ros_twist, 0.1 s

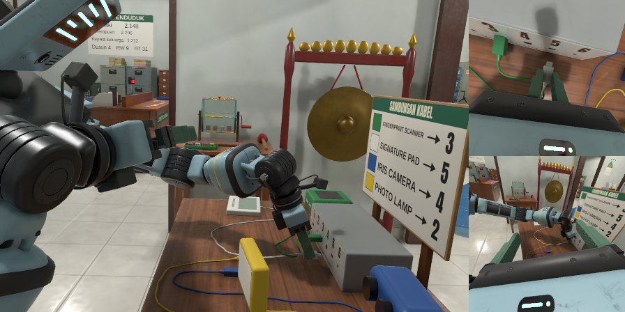R 475 -116 332, 19 98 -7, 93 -16 33, 110. L 732 179 52, 41 7 -91, 16 -99 -1, 18. Camera 661 -599 428, -13 97 -21, 99 15 4

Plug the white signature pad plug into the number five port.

right_twist: {linear: {x: 0.000, y: 0.000, z: 0.000}, angular: {x: 0.00, y: 0.00, z: 0.00}}
right_gripper: {position: 0.110}
left_twist: {linear: {x: 0.062, y: 0.012, z: -0.001}, angular: {x: 0.00, y: 0.00, z: 0.00}}
left_gripper: {position: 0.000}
